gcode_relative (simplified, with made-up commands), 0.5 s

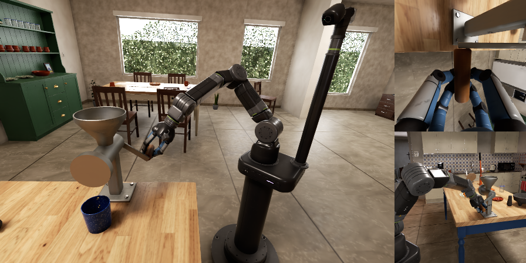R 567 -281 106, 55 -26 -80, -2 -95 30, 8, tips 0 -13 149, 14 6 146, 2 12 145, -7 -2 143. Camera 946 309 498, -70 -60 -39, -67 74 5

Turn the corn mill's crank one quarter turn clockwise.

G91 G1 X-6.8 Y7.0 Z48.9 A1.5 B2.0 C-0.2 S0.0
